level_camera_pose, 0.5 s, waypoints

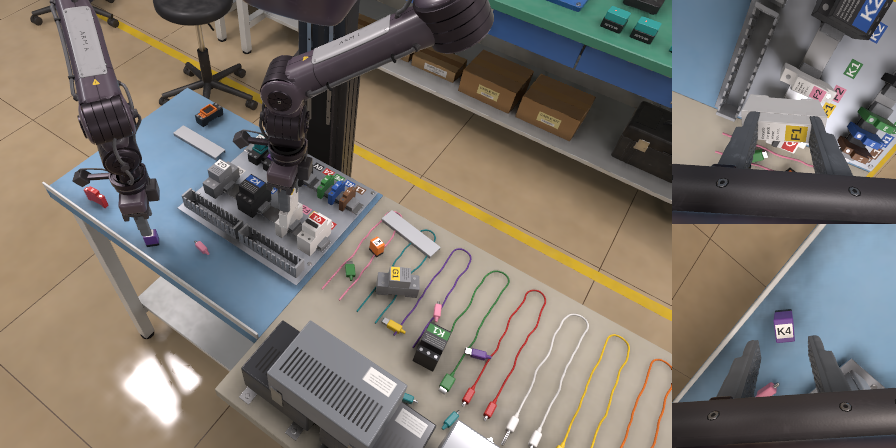R -365 933 702, -1 100 0, -19 0 98, 43. L -61 855 715, -1 100 0, 25 0 97, 43. Base. Camera 1813, 3 80 60, 100 -4 0
R409733426499600500481500598043 L485714429499600500525500597043 B500500500

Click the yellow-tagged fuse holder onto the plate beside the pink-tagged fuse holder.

R409733425500600500481500598043 L491713432500600500558500582033
